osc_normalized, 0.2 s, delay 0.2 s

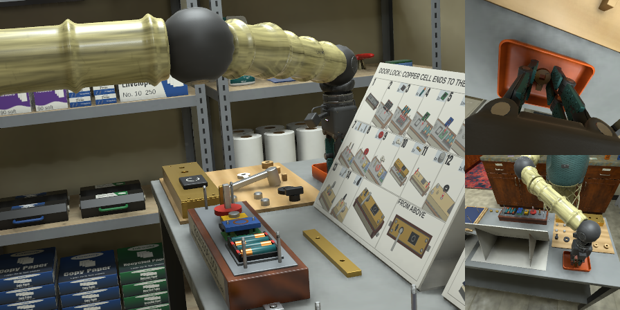R 910 152 23, 0 0 -100, -9 100 0, 27. Camera 510 -1206 381, 12 97 -21, 99 -14 -8

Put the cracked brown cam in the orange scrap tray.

[0.000, 0.000, 0.000, 0.000, 0.000, 0.000, 0.34]
